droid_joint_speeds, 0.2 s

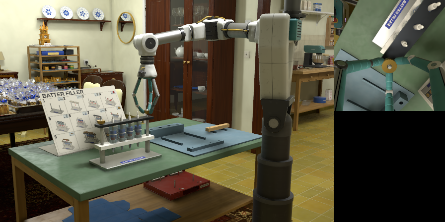R joints 96 31 -104 84 -86 80 -110, 564 -87 200, 1 -1 -100, 95 -31 2, 24, tips 0 -18 199, 16 9 199, -15 9 199. Torso joints 461. Base. Camera -200 1322 507, 42 -89 -19, -90 -43 0

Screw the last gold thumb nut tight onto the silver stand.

[-0.01, 0.00, 0.00, 0.00, -0.01, -0.01, 0.00, 0.95, 0.000, 0.000, 0.000, 0.000, 0.000, 0.000, 0.000, 0.000, 0.000, 0.000, 0.000, 0.000, 0.00]
